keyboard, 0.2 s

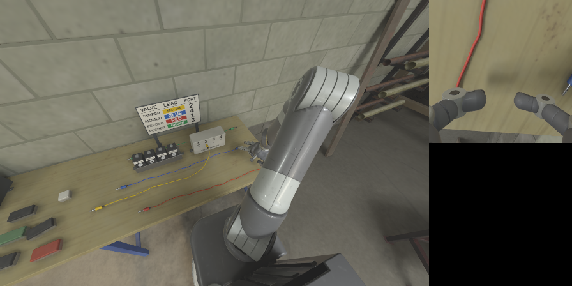R 269 778 542, -3 97 22, -64 -19 75, 34, tips 0 -30 158, 30 125 157, 0 27 160, -30 125 157. Base. Camera 833, 0 75 66, 100 0 0

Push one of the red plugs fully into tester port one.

> d36 f9 s9 k2 e7 l1
